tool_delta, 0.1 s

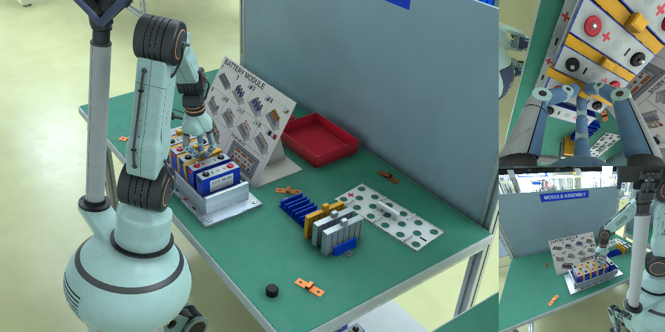R -146 1012 1571, 6 100 6, 84 -9 54, 9, tips 0 -12 144, 11 6 145, -11 6 145. Base. Camera 1153, 0 56 83, 100 0 0

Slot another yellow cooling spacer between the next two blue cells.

R500506507506499500491t500508496i487494492m514495492 B500500500
